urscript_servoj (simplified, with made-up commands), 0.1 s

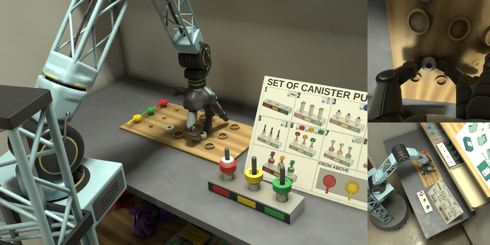R joints 28 33 14 118 -15 31 9, 605 -164 886, -1 -1 -100, 98 -22 -1, 28, tips 0 -26 175, 30 120 161, 0 25 177, -30 117 164. Torso joints 503. Camera -602 -660 1637, 80 37 -48, 37 -92 -10
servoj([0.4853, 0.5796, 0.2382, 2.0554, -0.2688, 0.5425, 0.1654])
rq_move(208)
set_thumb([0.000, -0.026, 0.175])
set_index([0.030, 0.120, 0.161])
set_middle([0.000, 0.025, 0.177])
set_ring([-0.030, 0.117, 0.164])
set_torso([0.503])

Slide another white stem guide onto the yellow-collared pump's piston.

servoj([0.4895, 0.5695, 0.2416, 2.0588, -0.2655, 0.5488, 0.1615])
rq_move(233)
set_thumb([0.000, -0.012, 0.171])
set_index([0.030, 0.112, 0.167])
set_middle([0.000, 0.004, 0.170])
set_ring([-0.030, 0.111, 0.168])
